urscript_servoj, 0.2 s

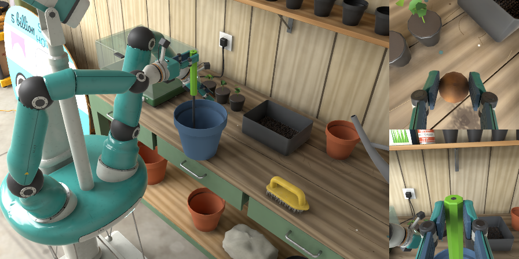R joints -70 31 93 122 23 49, 218 390 1337, -1 100 0, 100 1 0, 23. L joints 106 -7 126 76 41 65, 91 631 1018, 45 52 -73, 76 -65 0, 40. Torso joints 537. Camera 1077 -462 1938, -56 57 -60, 71 70 0
servoj([-1.2153, 0.5340, 1.6231, 2.1219, 0.4017, 0.8559]) # right
rq_move(193) # right
servoj([1.8547, -0.1301, 2.2031, 1.3215, 0.7141, 1.1303]) # left
rq_move(150) # left
set_torso([0.537])

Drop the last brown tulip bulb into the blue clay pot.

servoj([-1.2152, 0.5341, 1.6232, 2.1218, 0.4018, 0.8543]) # right
rq_move(223) # right
servoj([1.8739, -0.1805, 2.1348, 1.1495, 0.8688, 1.2062]) # left
rq_move(173) # left
